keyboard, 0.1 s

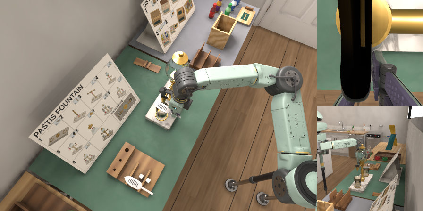R 109 839 373, -2 100 -2, 48 3 88, 7. Base. Camera 961, 4 90 44, 100 -4 0

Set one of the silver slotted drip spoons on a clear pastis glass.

> x7
